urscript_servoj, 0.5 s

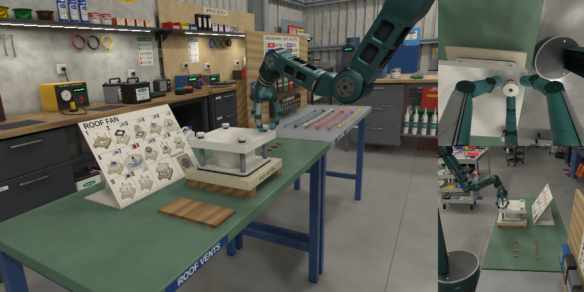R joints 33 24 92 -9 -76 -167, 484 -281 991, 1 0 -100, -69 72 0, 38, tips 0 -27 152, 24 14 152, -24 14 152. Torso joints 804. Base. Camera 383 878 1233, 22 -94 -26, -97 -21 -6
servoj([0.5731, 0.4178, 1.5976, -0.1552, -1.3287, -2.9206])
rq_move(189)
set_thumb([0.000, -0.027, 0.152])
set_index([0.024, 0.014, 0.152])
set_middle([-0.024, 0.014, 0.152])
set_torso([0.804])
set_base([0.000, 0.000, 0.0000])

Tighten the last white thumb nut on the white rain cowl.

servoj([0.5459, 0.4297, 1.5809, -0.2753, -1.3607, -2.7489])
rq_move(222)
set_thumb([0.000, -0.021, 0.150])
set_index([0.015, 0.008, 0.149])
set_middle([-0.015, 0.008, 0.149])
set_base([0.000, 0.000, 0.0005])
